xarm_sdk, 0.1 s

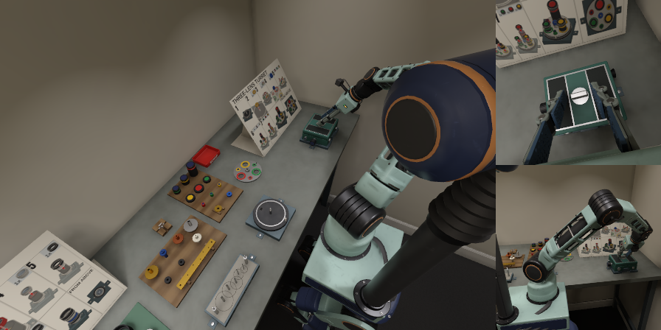R 287 -499 103, 58 1 -81, 1 -100 -1, 48. Base. Camera 49 408 809, 42 -53 -74, -84 -53 -10
arm.set_servo_cartesian([287.2, -499.3, 103.4, -179.6, -35.7, 0.2])
arm.set_gripper_position(297)
base.move(0.0, 0.0, 0.0)

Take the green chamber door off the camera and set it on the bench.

arm.set_servo_cartesian([287.2, -499.3, 98.4, -179.7, -35.6, 0.2])
base.move(-0.3, -0.2, 0.0)
